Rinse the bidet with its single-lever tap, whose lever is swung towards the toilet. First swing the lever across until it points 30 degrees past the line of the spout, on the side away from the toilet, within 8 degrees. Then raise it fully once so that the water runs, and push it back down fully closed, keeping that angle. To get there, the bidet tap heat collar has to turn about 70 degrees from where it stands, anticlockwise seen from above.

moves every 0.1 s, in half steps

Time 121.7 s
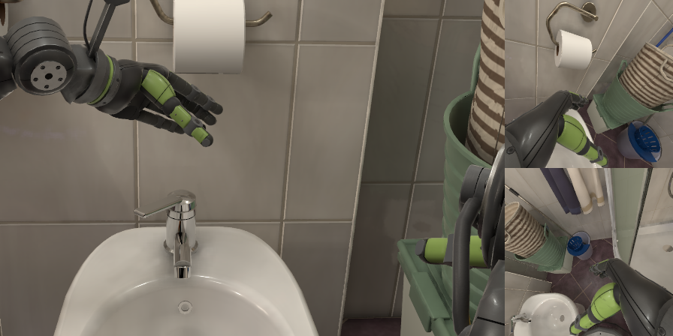C529 R546581353473560575591542498096t515488623i521606624m504606625r487607622l472604602e502583262 L493615478584553487496482402096t515512623i521394624m504394625r487393622l472396602e385596427

R502500499 Lt500499500i500501500m500501500r500501500l500501500
L500500500505500504500t500489501i500512501m500512500r500512500l500509505
L498500501512500511500i500513501r500512500l500508504
L498500501519502519500t500486501i500513500m500512500r500512500
L498502504526504526500t500487500i500511500m500512500r500512500l501511504
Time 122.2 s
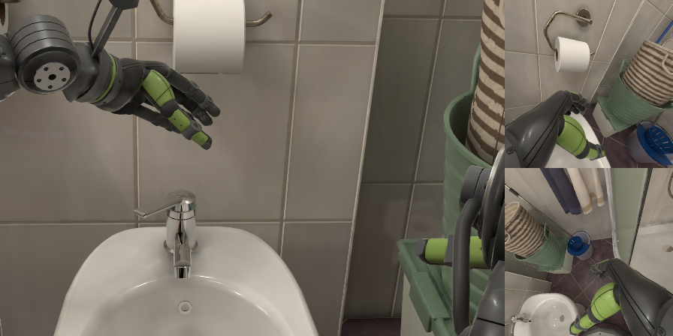C529 R546581353473560575591542498096t515488623i521606624m504606625r487607622l472604602e502583262 L492616478577563492496492400075t515498624i521410625m504407625r487407622l473407608e386597427

L498504504532508532500t500494500i500502500m500502500r500507500l500505502
L496506505535510537500t500484499i500508500m500505499r500506500l500505501
L496506505537512540500t500496500i500503500m500501500
L494508506537514543500t501486499i500509500m500506500e508492542
L494510506535518544500t500505500i500499500m500503500e504482552
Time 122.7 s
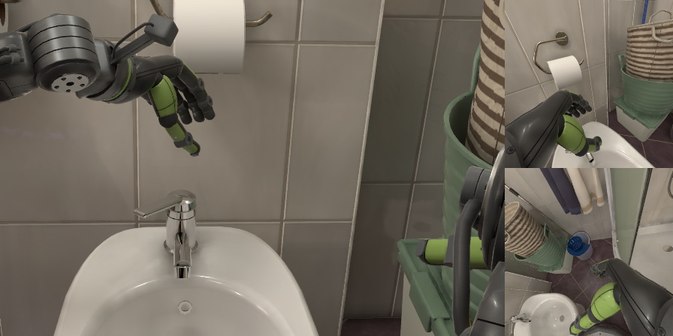C529 R546581353473560575591542498096t515488623i521606624m504606625r487607622l472604602e502583262 L490619480553584508485519403054t515485624i521418625m504414625r488415622l473414609e388597434

L493512507534522542500m500502500e501474554
L491514508530526540500
L489516509527532540500
L489516512525538536500
L489516512520542532500
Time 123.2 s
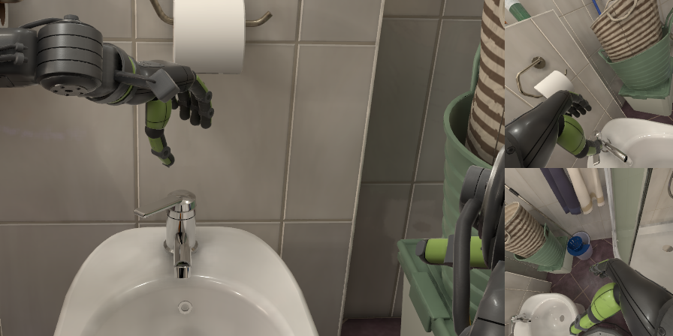C529 R546581353473560575591542498096t515488623i521606624m504606625r487607622l472604602e502583262 L486624484522595524446532422060t515490624i521416625m504416625r488415622l473414609e386586449

L486518511517546527500e478446528
L484520512515550524500e473458505
L481520515513552520500e473456503
L481520515509552518500e479446516
L482520513508552516500e486452519
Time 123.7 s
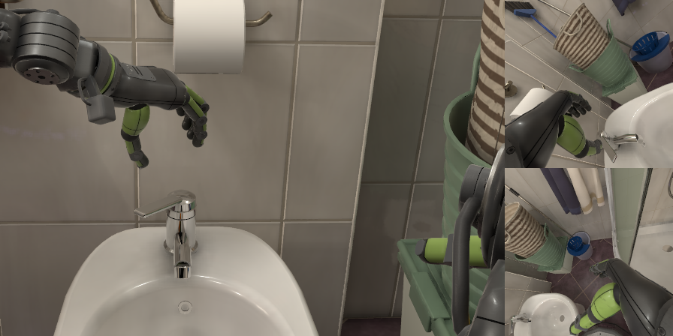C529 R546581353473560575591542498096t515488623i521606624m504606625r487607622l472604602e502582262 L481630488514595527411524461060t515490624i521416625m504416625r488415622l473414609e380572454

L482518513510550515500e491474508
L484516512509546514500e494492499
L484516512509544514500e499500498
L486516511509544511500e502498503
L485516510509546511500e505498508
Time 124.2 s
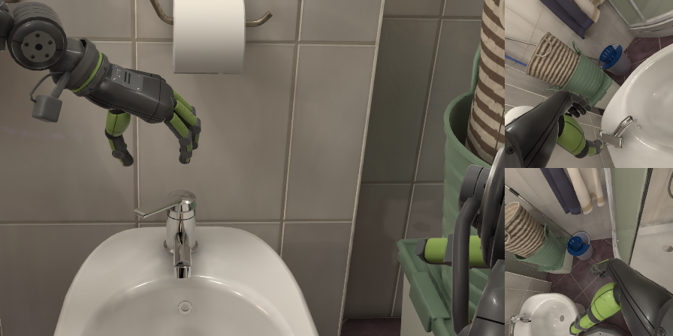C529 R546581353473560575591542498096t515488623i521606624m504606625r487607622l472604602e502583262 L477634491515595528401516499060t515490624i521416625m504416625r488415622l473414609e379569456

L483516511509548511500e509500511
L484518512509552511500e512520504
L486516511509552511500e518540495
L488514510508548509500e521546492
L488512507508538509500e521540492
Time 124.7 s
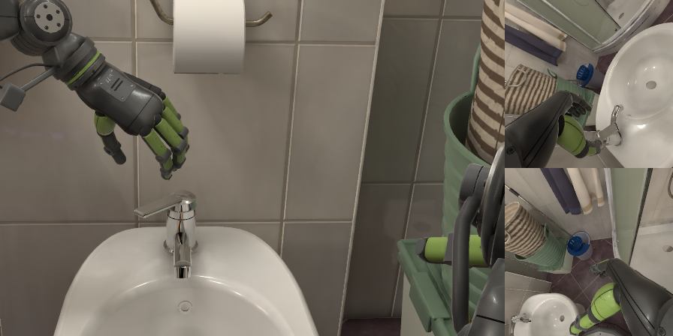C529 R546581353474560575591542498096t515488623i521606624m504606625r487607622l472604602e502582262 L472639495519594528410505544060t515490624i521416625m504416625r488415622l473414609e383575456

L492508505507526507500e517532494
R502500499 L495504503503516505500e512520497
hold
L502498499501502502500
L502498499
